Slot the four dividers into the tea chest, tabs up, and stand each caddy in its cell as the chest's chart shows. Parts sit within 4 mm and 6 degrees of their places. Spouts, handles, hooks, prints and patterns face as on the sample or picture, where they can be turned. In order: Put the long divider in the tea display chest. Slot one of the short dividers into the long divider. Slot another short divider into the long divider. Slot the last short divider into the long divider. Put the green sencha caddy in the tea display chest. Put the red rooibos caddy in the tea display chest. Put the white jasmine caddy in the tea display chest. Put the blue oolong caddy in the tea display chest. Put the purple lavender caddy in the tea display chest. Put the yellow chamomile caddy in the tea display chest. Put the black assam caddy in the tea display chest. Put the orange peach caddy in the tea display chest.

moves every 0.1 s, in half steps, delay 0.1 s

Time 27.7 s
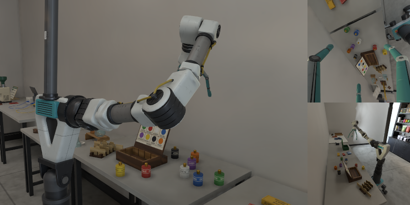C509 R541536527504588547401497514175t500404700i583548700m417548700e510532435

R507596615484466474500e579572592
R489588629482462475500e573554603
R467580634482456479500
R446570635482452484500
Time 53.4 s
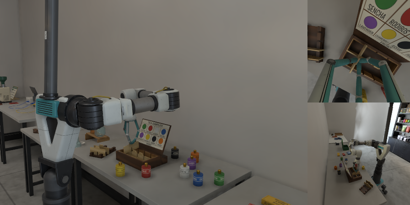C509 R472623633506599510570503428001t500490699i504504699m495504698e522545556

R503498492
R498498496498500501500
R495498502
R492498506
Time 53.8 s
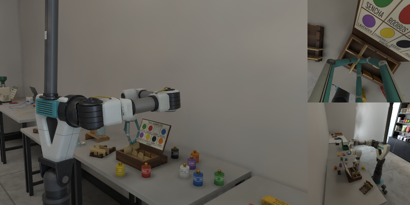C509 R473623632506599509570503428001t500490699i504504699m495504698e522545555

R490498507i487491493
R494498501500498500500
R500498496
R504498494497502503500
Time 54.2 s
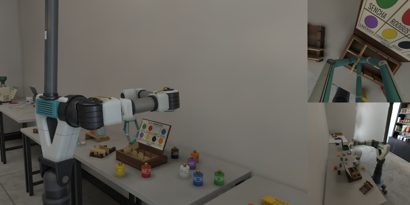C509 R472623632505599509570503429001t500490699i504503699m495504698e521545556

R503498497496506506500
R503502501492506508500
R502504504491504510500
R499502503492500508500
